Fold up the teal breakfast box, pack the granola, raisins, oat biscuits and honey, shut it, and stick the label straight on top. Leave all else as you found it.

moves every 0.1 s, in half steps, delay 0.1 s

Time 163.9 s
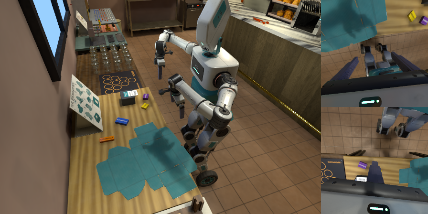C539 R502695571500600500520500402000e518637644 L529696478510596524468480593128e567643403

L479496455475512514500e495482504
L484496466480510509500e494484505
L488496475486506507500
L492496484491504504500
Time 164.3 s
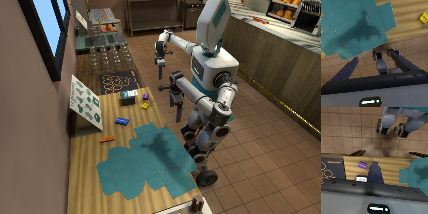C539 R502695571500600500520500402000e518637644 L524696468502600505479496598128e566639404

L496498491495502503500
hold
hold
hold
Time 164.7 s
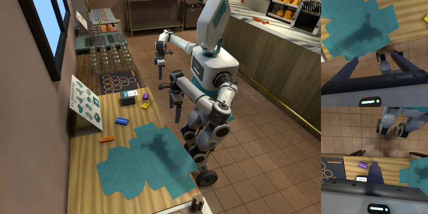C539 R502695571500600500520500402000e518637644 L523695465500600500480500598128e566639404

B500500505
B499500513
L500500500 B499500524
B498500534
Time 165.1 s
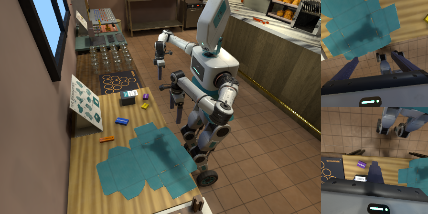C539 R501695568500600500522500403000e516637642 L525695463500600500478500598128e568639403

R499500498 B498500543
L502500499 B497500551
B497500558
L502500499 B496500565
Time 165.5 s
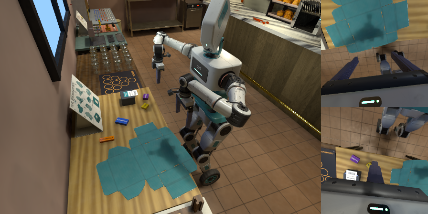C539 R498695554500600500536500407000e504637631 L537695454500600500464500593128e586639401

B496500571
R501500497 B496499575
B496499577
L500500500 B496500578
